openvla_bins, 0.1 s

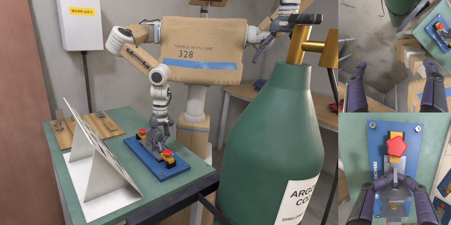R -43 140 908, -3 96 29, -81 15 -56, 1, tips 0 -8 145, 0 10 146. L 388 -187 756, -4 92 39, -98 -11 15, 126, tips 0 75 146, 0 -74 147. Base. Camera 560, 4 -92 -39

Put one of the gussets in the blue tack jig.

128 128 128 128 128 128 0 128 128 128 128 128 128 128 128 128 128 128 128 255 128 128 128 128 128 128 128 128 128
